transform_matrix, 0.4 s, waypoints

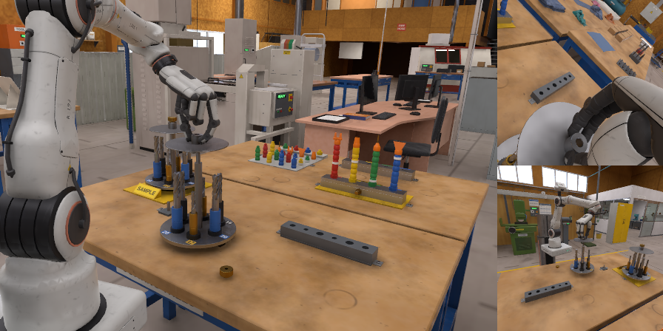R 581 -26 308, 0 -2 -100, -1 -100 2, 21, tips 22 44 176, 34 86 178, 9 86 178, -14 61 79, -31 59 72. Base. Camera -402 -498 539, 91 30 -28, 32 -95 3
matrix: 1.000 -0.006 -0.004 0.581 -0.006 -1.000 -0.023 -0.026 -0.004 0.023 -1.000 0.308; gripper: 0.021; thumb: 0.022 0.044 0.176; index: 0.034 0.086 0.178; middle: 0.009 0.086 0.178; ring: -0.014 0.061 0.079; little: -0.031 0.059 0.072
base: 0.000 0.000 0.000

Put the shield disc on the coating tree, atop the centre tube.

matrix: 1.000 -0.006 -0.004 0.581 -0.006 -1.000 -0.023 -0.029 -0.003 0.023 -1.000 0.304; gripper: 0.006; thumb: 0.023 0.067 0.169; index: 0.032 0.074 0.174; middle: 0.009 0.074 0.173; ring: -0.015 0.060 0.080; little: -0.030 0.059 0.073
